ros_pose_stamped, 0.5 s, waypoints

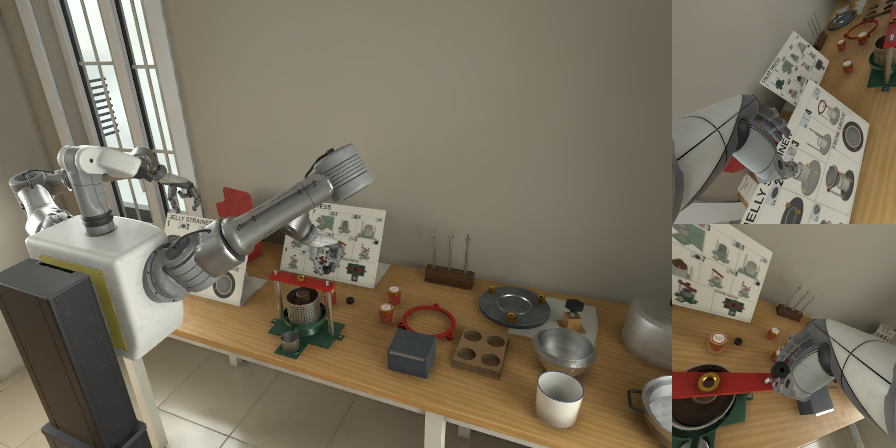R 523 -316 259, 0 0 -100, 88 -48 0, 21, tips 16 32 134, 26 71 135, 6 69 135, -11 47 60. L 606 311 342, 0 0 -100, -78 63 0, 42, tips 14 -22 134, 25 -80 135, 7 -80 135, -11 -43 71. Base. Camera -560 -941 995, 80 43 -43, 44 -89 -6
right_pose: {position: {x: 0.5228, y: -0.3164, z: 0.2590}, orientation: {x: 0.861, y: 0.509, z: -0.001, w: 0.000}}
right_gripper: {position: 0.0214}
right_thumb: {thumb_x: 0.0155, thumb_y: 0.0322, thumb_z: 0.1341}
right_index: {index_x: 0.0258, index_y: 0.0707, index_z: 0.1352}
right_middle: {middle_x: 0.0062, middle_y: 0.0690, middle_z: 0.1349}
right_ring: {ring_x: -0.0107, ring_y: 0.0470, ring_z: 0.0601}
left_pose: {position: {x: 0.6062, y: 0.3107, z: 0.3420}, orientation: {x: 0.431, y: -0.903, z: 0.001, w: 0.001}}
left_gripper: {position: 0.0421}
left_thumb: {thumb_x: 0.0138, thumb_y: -0.0216, thumb_z: 0.1339}
left_index: {index_x: 0.0255, index_y: -0.0798, index_z: 0.1355}
left_middle: {middle_x: 0.0067, middle_y: -0.0800, middle_z: 0.1353}
left_ring: {ring_x: -0.0106, ring_y: -0.0433, ring_z: 0.0712}
base: {forward: 0.0000, left: 0.0000, turn_left: 0.000}

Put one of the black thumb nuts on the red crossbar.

right_pose: {position: {x: 0.5210, y: -0.3173, z: 0.2330}, orientation: {x: 0.861, y: 0.508, z: 0.000, w: -0.001}}
right_gripper: {position: 0.0067}
right_thumb: {thumb_x: 0.0136, thumb_y: 0.0451, thumb_z: 0.1301}
right_index: {index_x: 0.0241, index_y: 0.0619, index_z: 0.1324}
right_middle: {middle_x: 0.0067, middle_y: 0.0636, middle_z: 0.1329}
right_ring: {ring_x: -0.0106, ring_y: 0.0463, ring_z: 0.0604}
left_pose: {position: {x: 0.6052, y: 0.3100, z: 0.3422}, orientation: {x: 0.431, y: -0.903, z: 0.003, w: 0.002}}
left_gripper: {position: 0.0427}
left_thumb: {thumb_x: 0.0134, thumb_y: -0.0211, thumb_z: 0.1339}
left_middle: {middle_x: 0.0067, middle_y: -0.0799, middle_z: 0.1353}
left_ring: {ring_x: -0.0107, ring_y: -0.0439, ring_z: 0.0711}
base: {forward: -0.0002, left: -0.0002, turn_left: 0.000}
